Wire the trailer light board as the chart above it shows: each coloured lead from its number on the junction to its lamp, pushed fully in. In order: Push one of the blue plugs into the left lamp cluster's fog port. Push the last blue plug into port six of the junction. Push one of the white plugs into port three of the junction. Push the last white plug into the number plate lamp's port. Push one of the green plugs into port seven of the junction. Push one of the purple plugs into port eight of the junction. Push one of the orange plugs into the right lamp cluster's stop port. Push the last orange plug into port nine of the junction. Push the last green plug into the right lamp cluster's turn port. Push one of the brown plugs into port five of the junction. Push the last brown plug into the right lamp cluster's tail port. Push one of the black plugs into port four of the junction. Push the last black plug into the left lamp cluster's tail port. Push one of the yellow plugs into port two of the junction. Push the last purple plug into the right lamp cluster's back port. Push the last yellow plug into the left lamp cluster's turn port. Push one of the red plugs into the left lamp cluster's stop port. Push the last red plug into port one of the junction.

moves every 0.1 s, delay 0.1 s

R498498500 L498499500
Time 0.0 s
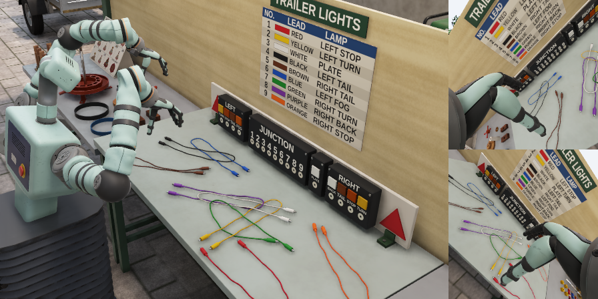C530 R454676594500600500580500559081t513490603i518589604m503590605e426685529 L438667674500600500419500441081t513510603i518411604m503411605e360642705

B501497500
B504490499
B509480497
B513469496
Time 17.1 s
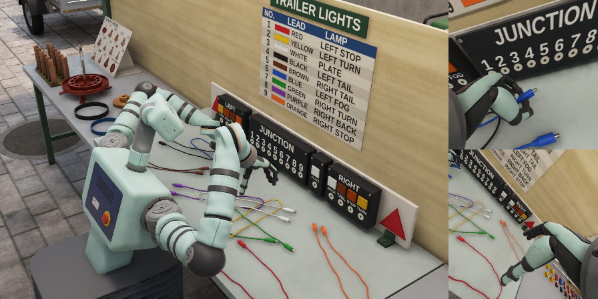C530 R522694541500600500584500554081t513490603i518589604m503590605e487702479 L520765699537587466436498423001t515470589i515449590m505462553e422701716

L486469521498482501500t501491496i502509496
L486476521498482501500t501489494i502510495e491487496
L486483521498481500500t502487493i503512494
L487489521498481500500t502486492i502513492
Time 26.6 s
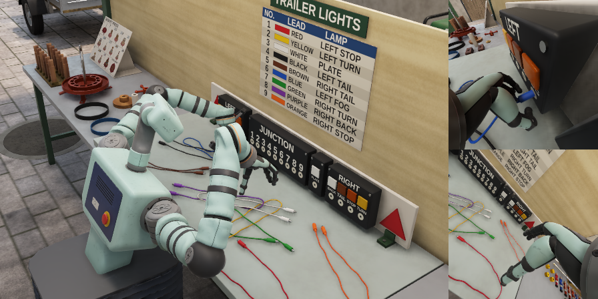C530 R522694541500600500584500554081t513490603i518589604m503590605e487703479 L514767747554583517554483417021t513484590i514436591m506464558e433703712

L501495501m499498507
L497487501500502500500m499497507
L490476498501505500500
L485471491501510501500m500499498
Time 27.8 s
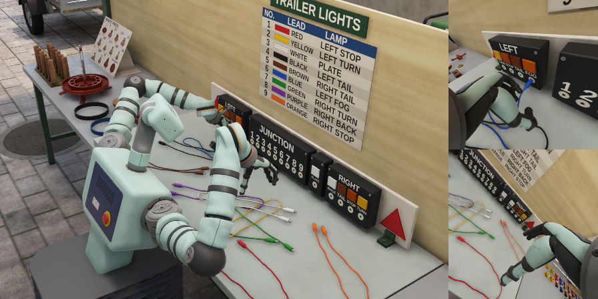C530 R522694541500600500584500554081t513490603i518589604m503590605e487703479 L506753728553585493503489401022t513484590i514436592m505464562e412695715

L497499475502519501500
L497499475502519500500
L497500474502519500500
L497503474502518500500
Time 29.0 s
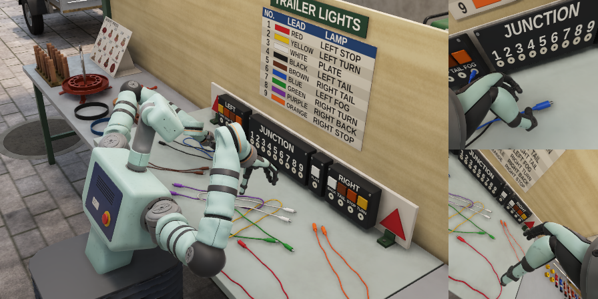C530 R522694541500600500584500554081t513490603i518589604m503590605e488703479 L505769695533587464428499431022t513484590i514436592m505464562e408701718

L502510495501505500500
L501504498
hold
L499499500
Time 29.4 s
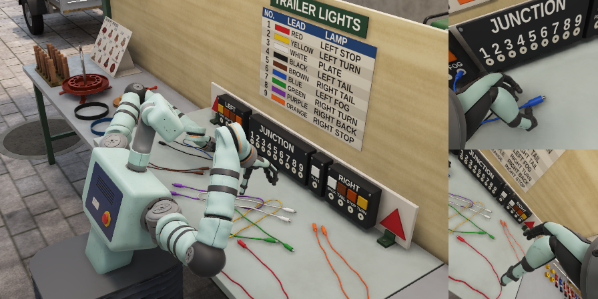C530 R522694541500600500584500554081t513490603i518589604m503590605e487703479 L506773693531588463424500436022t513484590i514436592m505464562e412704719

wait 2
L499500499i500501500
L502504497500502500500t501495500i501505500
L505509495500504500500
L505512494500505499500i501505500
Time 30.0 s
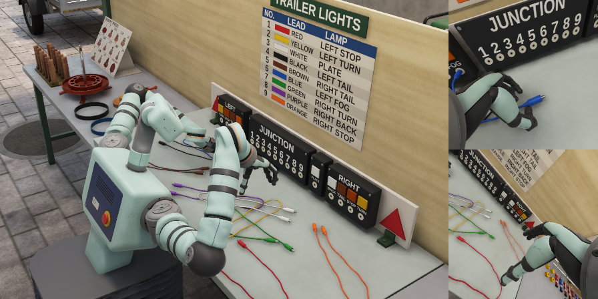C530 R522694541500600500584500554081t513490603i518589604m503590605e487703479 L507775692530588463423500436021t513484590i514437592m505464562e413705719

L503512496500504499500i500505500e510506500
L501508498500502500500t500499500i500505500
L500503499500501500500t500499500i500505500
L499502499t500498500i500505500
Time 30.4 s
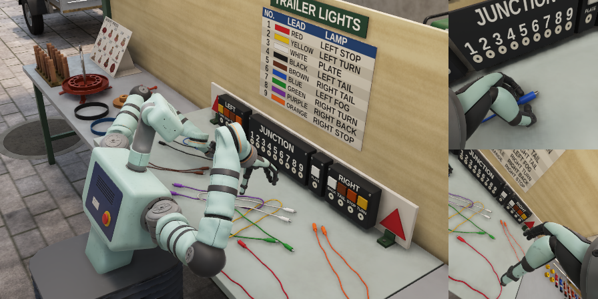C530 R522694541500600500584500554081t513490603i518589604m503590605e487703479 L509779690529587461419500441014t514479590i514443592m505464562e416707719

Lt500497500i500505500
Lt500496500i500505500
Li501505500
Lt500496500i501505500
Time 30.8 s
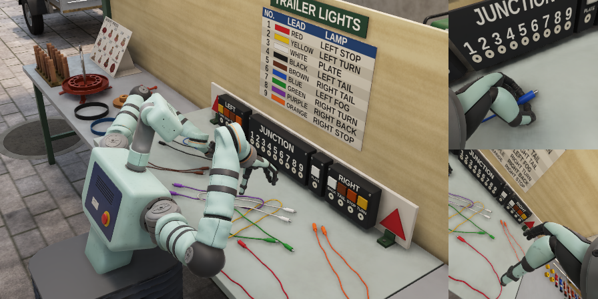C530 R522694541500600500584500554081t513490603i518589604m503590605e488703479 L509780690529587461419500441008t515477590i515449591m505464562e417707719

hold
Lt500500501i499500500
Lt500494498i501506497m500500499
L499500500t501487494i502512492m500500497
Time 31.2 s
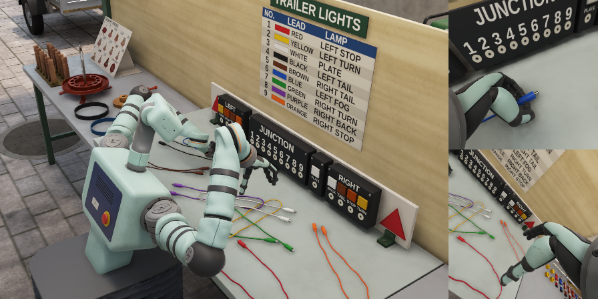C530 R522694541500600500584500554081t513490603i518589604m503590605e488703479 L509780690529587461419500441005t515475590i516452592m505464562e417707719

L499496500499498500500t502482491i504516489
L499488500499496500500i503515490m500500497
L500477499500493500500t501486494i502513493m500500497
L501468497499489501500t501491497i502509496
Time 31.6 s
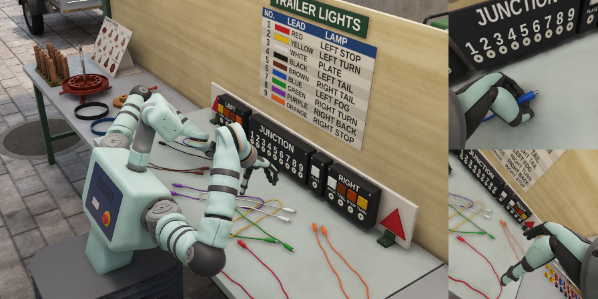C530 R522694541500600500584500554081t513490603i518589604m503590605e488703479 L509778690529587461421499439001t515472589i516453590m505464559e416706719

L505463496498485501500t500493498i501508497m500500497
L509462494498482501500t501493497i501508496
L512466493498481501500t502491496i500510494m500500498
L514472493499482501500t502489494i502512492m500500498e523480485
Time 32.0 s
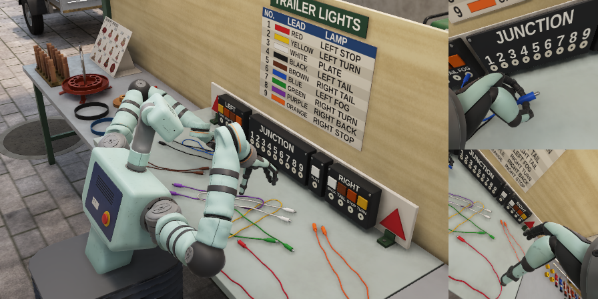C530 R522694541500600500584500554081t513490603i518589604m503590605e487703479 L512763689536587466436497423002t514473590i516453592m505463555e417698716

L514478492499482501500t502487493i502513491
L513484492498481500500t502488494i503512492m500499498
L513491492498481500500t501491496i501510494
L514495493498481500500t502489495i502511493
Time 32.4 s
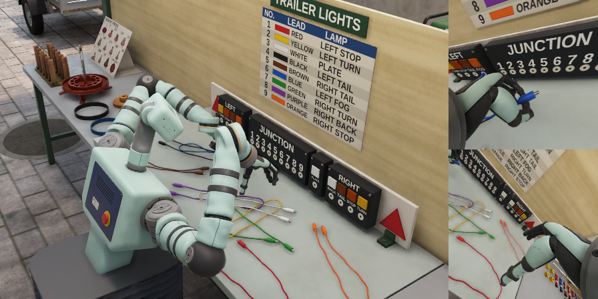C530 R522694541500600500584500554081t513490603i518589604m503590605e487702479 L518754686544586475461494408002t515472589i516453591m505463553e427691709

L514497493498481500500t502487494i502513492
L514498492498481500500t503486493i500515490
L513499492498482500500t503484491i503516489
L513501492498482499500t503483491
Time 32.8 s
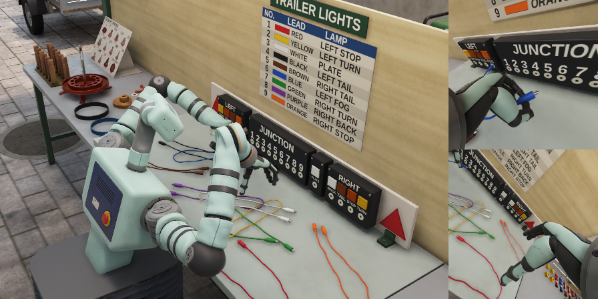C530 R522694541500600500584500554081t513490603i518589604m503590605e487702479 L525753682549586486489490401002t515472589i516453591m505463553e440689700

L513503493498481499500
L514505493498481499500
L514508493498481499500
L514510493498482499500
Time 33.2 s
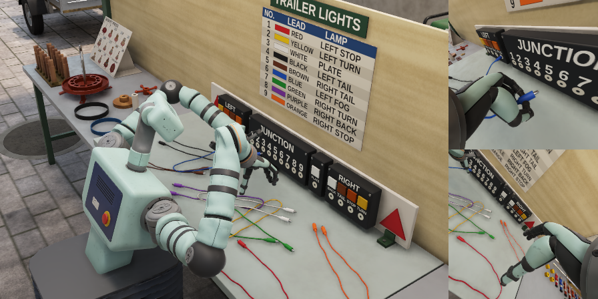C530 R522694541500600500584500554081t513490603i518589604m503590605e487702479 L532754679552585498518487402002t515472589i516453591m505463553e452690691

L516513497498482499500
L518516501499483498500
L518517505499487498500
L516515508499491499500
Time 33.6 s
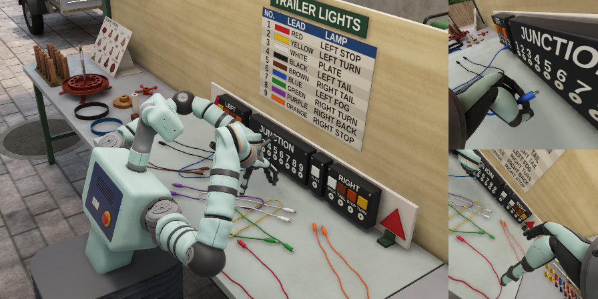C530 R522694541500600500584500554081t513490603i518589604m503590605e487702479 L540761678552585510544484412002t515472589i516453591m505463553e463697681

L514511510500494499500
L512507510500496499500
L509503508
L507500505
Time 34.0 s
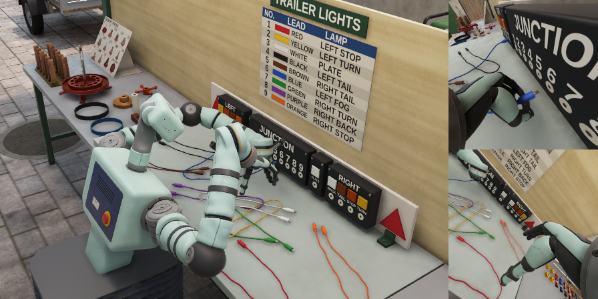C530 R522694541500600500584500554081t513490603i518589604m503590605e487702479 L547767682551585515553483417002t515472589i516453591m505463553e469705676

L504499504t502485493i503515490
L502499502t502490495i502511493
L500498501t501494498i501508496m500499499
hold
